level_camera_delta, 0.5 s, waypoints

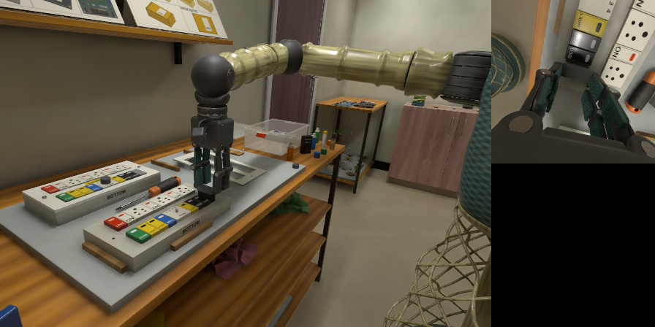R -64 269 621, 0 100 1, -85 0 53, 41. Base. Camera 1138, 2 34 94, 100 -5 0

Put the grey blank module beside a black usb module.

R501511500500500500490 B500500500
